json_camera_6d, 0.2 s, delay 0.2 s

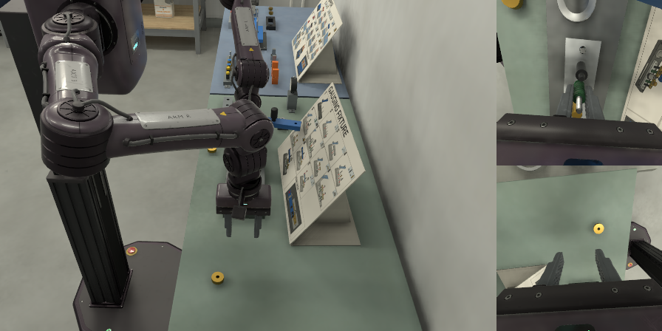R -12 144 940, -3 77 64, -100 -3 0, 50. L -7 -23 1307, -3 77 64, 100 3 0, 17. Base. Camera 1754, 3 -77 -64
{"right": {"position": [-0.012, 0.144, 0.940], "rotation": [-0.017, 0.636, -0.771, -0.999, -0.032, -0.005], "gripper": 0.050}, "left": {"position": [-0.007, -0.023, 1.307], "rotation": [0.019, -0.637, 0.771, 0.999, 0.032, 0.002], "gripper": 0.017}, "base": [0.000, 0.000, 0.000]}

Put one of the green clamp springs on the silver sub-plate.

{"right": {"position": [-0.012, 0.144, 0.940], "rotation": [-0.017, 0.636, -0.771, -0.999, -0.032, -0.005], "gripper": 0.050}, "left": {"position": [-0.006, -0.019, 1.311], "rotation": [0.017, -0.639, 0.769, 0.999, 0.032, 0.004], "gripper": 0.029}, "base": [0.000, 0.000, 0.000]}
